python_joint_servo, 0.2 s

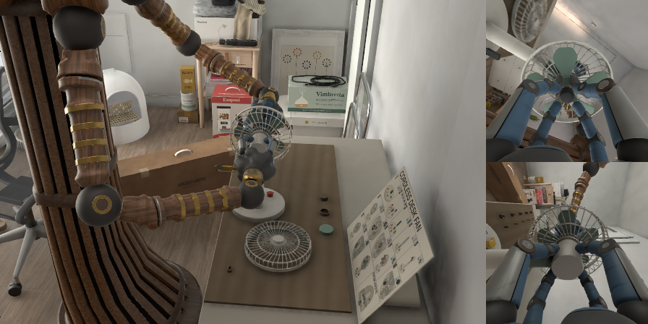R joints 80 36 -111 98 126 -58 -50, 524 -9 1057, 1 100 -2, 73 1 68, 50, tips 0 -34 178, 35 0 178, 0 36 177, -35 1 178. L joints 78 51 -115 92 147 -64 147, 528 120 1058, -3 -100 0, 98 -3 21, 40, tips 0 30 179, 30 0 179, 0 -30 179, -30 0 179. Torso joints 534. Base. Camera 623 -1470 1886, -9 85 -52, 99 10 0
right.servo_j([1.403, 0.636, -1.942, 1.707, 2.199, -1.017, -0.866])
right.gripper.move(0.050)
right.move_thumb(0.000, -0.034, 0.178)
right.move_index(0.035, 0.000, 0.178)
right.move_middle(0.000, 0.036, 0.177)
right.move_ring(-0.035, 0.001, 0.178)
left.servo_j([1.367, 0.892, -2.013, 1.599, 2.570, -1.112, 2.567])
left.gripper.move(0.040)
left.move_thumb(0.000, 0.030, 0.179)
left.move_index(0.030, 0.000, 0.179)
left.move_middle(0.000, -0.030, 0.179)
left.move_ring(-0.030, 0.000, 0.179)
torso.move(0.534)
base.move(0.000, 0.000, 0.000)

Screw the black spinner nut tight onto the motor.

right.servo_j([1.403, 0.636, -1.942, 1.707, 2.200, -1.017, -0.865])
right.gripper.move(0.035)
right.move_thumb(0.001, -0.001, 0.158)
right.move_index(-0.010, -0.001, 0.149)
right.move_middle(0.002, -0.008, 0.149)
right.move_ring(0.009, -0.002, 0.151)
left.servo_j([1.367, 0.891, -2.013, 1.599, 2.569, -1.112, 2.563])
left.gripper.move(0.034)
left.move_thumb(0.000, 0.026, 0.179)
left.move_index(0.026, 0.000, 0.179)
left.move_middle(0.000, -0.026, 0.179)
left.move_ring(-0.026, 0.000, 0.179)
